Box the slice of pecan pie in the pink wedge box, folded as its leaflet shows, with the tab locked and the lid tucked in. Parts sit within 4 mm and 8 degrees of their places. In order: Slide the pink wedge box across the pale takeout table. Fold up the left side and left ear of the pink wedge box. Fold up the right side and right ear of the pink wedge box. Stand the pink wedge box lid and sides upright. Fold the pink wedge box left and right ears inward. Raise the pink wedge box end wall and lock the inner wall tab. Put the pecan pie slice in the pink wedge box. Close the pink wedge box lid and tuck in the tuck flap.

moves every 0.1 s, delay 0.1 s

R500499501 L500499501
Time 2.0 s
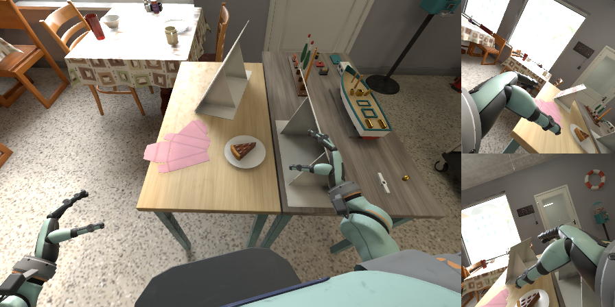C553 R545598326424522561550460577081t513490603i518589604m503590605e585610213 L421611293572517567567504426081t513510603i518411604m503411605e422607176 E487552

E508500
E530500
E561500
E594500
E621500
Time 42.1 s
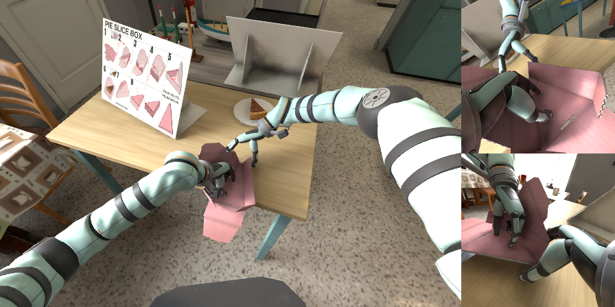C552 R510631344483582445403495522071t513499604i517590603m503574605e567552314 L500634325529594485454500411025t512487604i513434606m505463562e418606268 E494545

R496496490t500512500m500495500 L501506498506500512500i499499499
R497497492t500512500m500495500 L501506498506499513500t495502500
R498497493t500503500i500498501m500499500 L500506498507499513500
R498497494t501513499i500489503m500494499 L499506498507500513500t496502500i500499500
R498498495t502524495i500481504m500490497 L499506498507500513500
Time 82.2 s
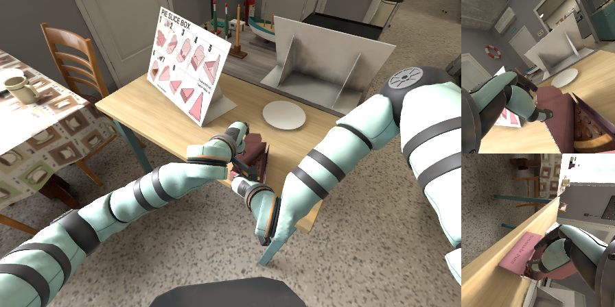C552 R515623321536570561413502549015t511520605i513558605m505537563e570546314 L511603341530588536479543412025t512487605i513435605m505463562e428600279 E494545

L501500501496516501500
Rt504500500 L501499501495517500500
Ri499501501 L501499501495517500500
Rt505500500 L501499501496517500500
L501499501496517500500
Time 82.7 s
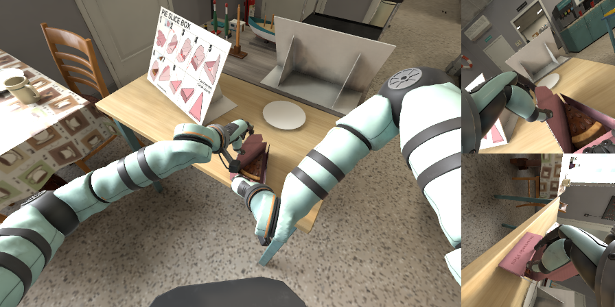C552 R515624321536570561413502549015t510520604i513558605m505537563e570546314 L512604341538591517451536421025t512487605i513435605m505463562e418588285 E494545

Rt506500500 L502498501496516501500
Rt507500500i500502500 L503498499496515503500
Ri500501500 L504499497497514505500
L505499497498513506500
Rt508500500 L505499497498512507500t497500499
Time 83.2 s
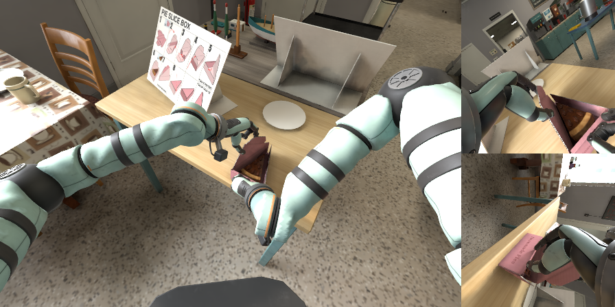C552 R515624321536570561413502549015t510520604i513559606m505537563e570546314 L514604340536593503431528434026t515487605i512434605m505463562e416578290 E494545

L505500496497511510500t496500499
Rt509500501i500499500 L505501496497510512500t495500499
L506502496497509512500t494500500i501503501
Rt509500501 L506503497496508513500t496496500i501504500
L505503497496506514500t498492499i502507499m500500498
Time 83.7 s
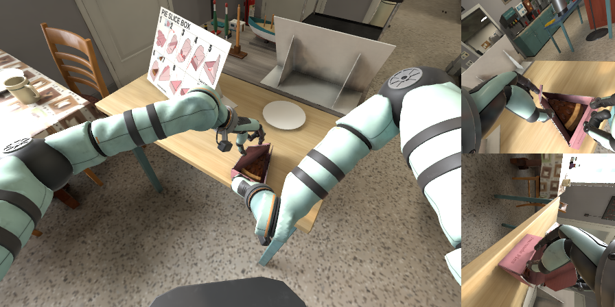C552 R515623321536570561413502549015t511520604i513558606m505537563e570546314 L516606338514599492415508448027t515487605i512433605m505463562e425567298 E494545

Rt510500500 L504503497497504515500t498489499i502510499m500500497
L505503498497504515500t498493499i501506500
L504503498498503513500m500500497
Rt511500500 L500501499501498503500t498499500i501501500
Rt511499500 L497497500505494492500t498501500m500500497
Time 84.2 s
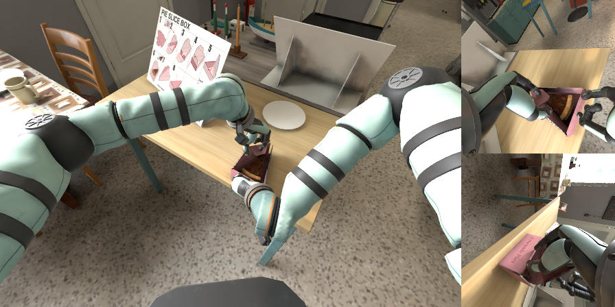C552 R515623321536570561413502549014t511521604i513558606m505537563e569546314 L517607337492599488413487452019t514481604i513438605m505463558e434560301 E494545

L494496501507492487500t499502500i500498500m500500499e475509494
L494495501507491486500t499505500i499498500m500500505
Rt511499501 L495495500507492486500i499498500m500500505
L495495500507492485500m500500504
Rt512500501 L496495500507492485500
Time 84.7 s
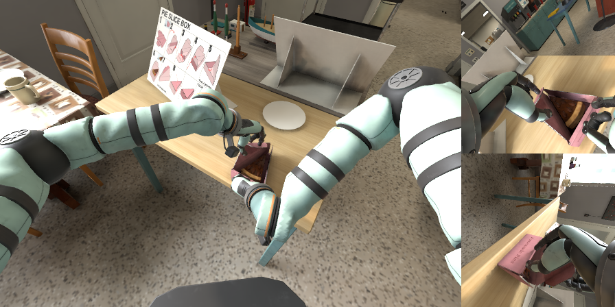C552 R515623321536570561413502549015t512520604i513558606m505537563e570546314 L516606338517599501421514440025t512486604i512434605m505463561e423565298 E494545

L496494499507493486500
Rt512499500 L496492496506502492500
L496489492504512500500t500504500i500498500
L496487493503516503500t500509500i500492500
L496487496502516503500t500514500i500487500
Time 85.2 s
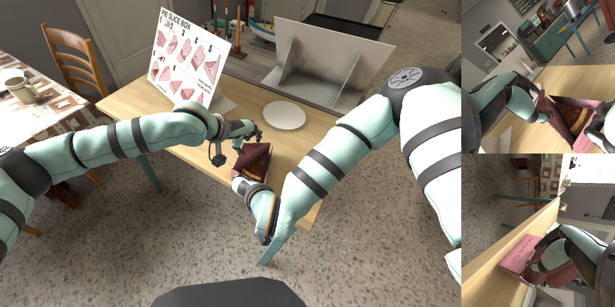C552 R515623321536570561413503549015t512520605i513558606m505537563e570546314 L514601337529595509419529449031t512490604i512431605m505463562e414568294 E494545

L495486500502516503500t500512500i500489500
L495487503503516504500
Rt512500500 L497493508503516504500
L500499511502517504500
L501503512502517503500
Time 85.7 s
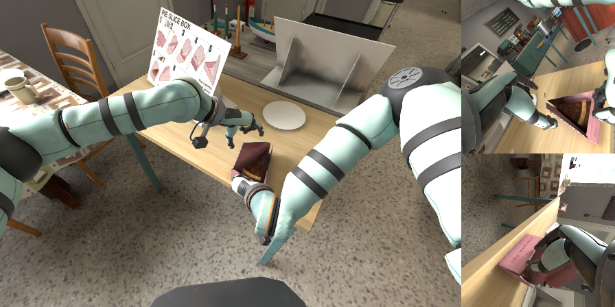C552 R515623321536570561413503549015t512520605i513558606m505537563e570546314 L511597339525597505407525474048t512502604i512420605m505463562e415561296 E494545

L502505512503516503500
Rt513500500 L502506512503516504500
L501506513503516504500
L501506513503516504500
Rt513500499 L502506513503516504500
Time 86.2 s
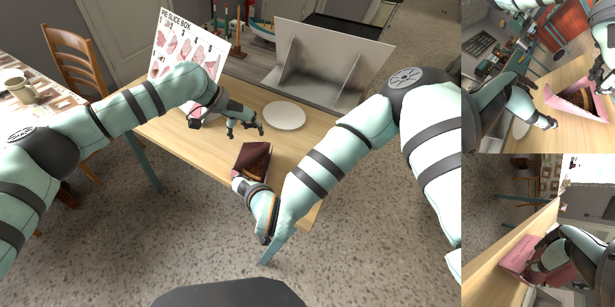C552 R515623321536570561413503549015t512520605i513558606m505537563e570546314 L512601347519598502402519509048t512502604i512420605m505463562e430564299 E494545

L502505512503515503500
L501505510503513503500
L500503506502508503500
L500501502501504502500
R500502499
